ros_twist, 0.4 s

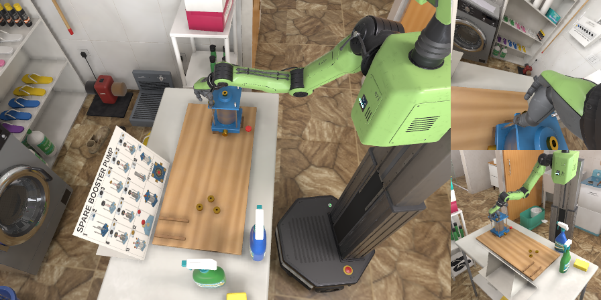R 563 -383 210, 0 0 -100, 73 -68 0, 28, tips 19 14 125, 15 72 126, 6 43 74, -10 41 66. Base. Camera 480 483 1169, 1 -54 -84, -100 7 -7

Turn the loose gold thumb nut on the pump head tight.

twist: {linear: {x: -0.011, y: -0.048, z: -0.002}, angular: {x: 0.00, y: -0.01, z: -0.17}}
gripper: {position: 0.016}
thumb: {thumb_x: -0.005, thumb_y: 0.014, thumb_z: -0.004}
index: {index_x: 0.000, index_y: 0.000, index_z: 0.000}
middle: {middle_x: 0.000, middle_y: 0.000, middle_z: 0.000}
ring: {ring_x: 0.000, ring_y: 0.000, ring_z: 0.000}
cmd_vel: {linear: {x: 0.000, y: 0.000}, angular: {z: 0.002}}
